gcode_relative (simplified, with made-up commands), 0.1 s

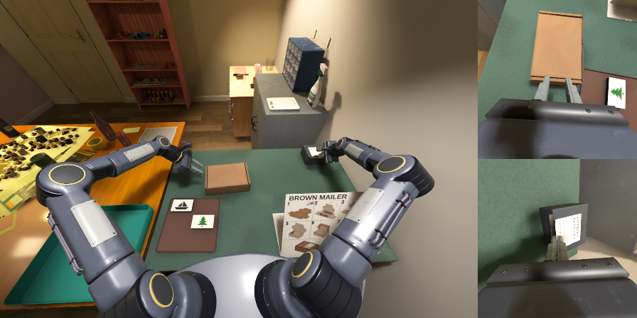R 636 -549 105, 55 -4 -84, 84 -6 55, 0. L 574 134 143, 1 -61 -79, -100 -1 0, 30. Base. Head -6 48. Camera 53 -9 781, 66 -7 -74, -10 -99 0

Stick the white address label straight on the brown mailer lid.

T1 G91 G1 X1.0 Y0.4 Z13.5 A0.0 B0.0 C0.0 S1.6
